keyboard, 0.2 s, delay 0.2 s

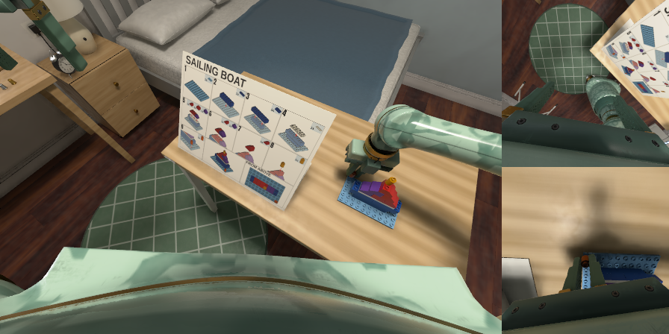R 300 523 261, 0 100 0, 96 0 -29, 15. L -336 182 293, 0 100 0, 100 0 -5, 110. Base. Camera 562, -2 88 47, 100 2 0

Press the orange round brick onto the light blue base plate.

R> a1 f1 s1 x15
